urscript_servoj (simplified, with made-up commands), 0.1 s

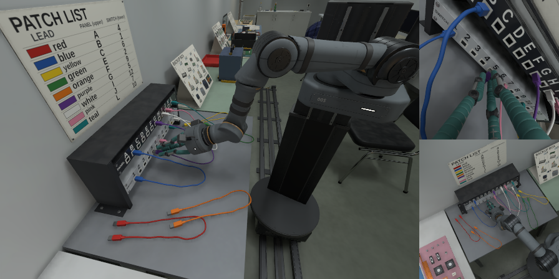R joints -29 86 78 90 31 -59 103, 485 -485 90, 30 -84 -46, 15 -44 89, 16. Torso joints 823. Base. Camera 843 -49 576, -66 -41 -63, -52 86 -1
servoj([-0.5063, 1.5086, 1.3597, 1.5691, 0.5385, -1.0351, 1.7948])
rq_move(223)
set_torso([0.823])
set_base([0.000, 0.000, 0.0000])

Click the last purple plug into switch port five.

servoj([-0.4945, 1.4971, 1.3680, 1.5512, 0.5412, -1.0299, 1.7914])
rq_move(254)
set_base([0.000, 0.000, 0.0001])
